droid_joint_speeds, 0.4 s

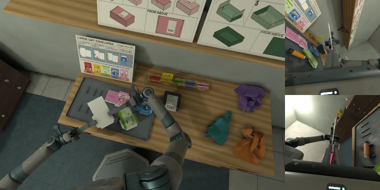R joints 13 32 -19 99 -63 83 -8, 454 -102 205, -21 97 -11, 34 -3 -94, 13. L joints 15 44 -58 112 -22 25 128, 427 0 195, 22 -97 11, -34 3 94, 0. Torso joints 820. Base. Camera 179 -219 1131, 34 -10 -93, -26 -96 1

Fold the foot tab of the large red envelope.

[-0.03, 0.08, 0.06, -0.02, 0.08, 0.06, -0.05, 0.90, 0.00, 0.00, 0.00, 0.01, 0.00, 0.00, 0.00, 1.00, 0.000, 0.000, 0.000, 0.000]
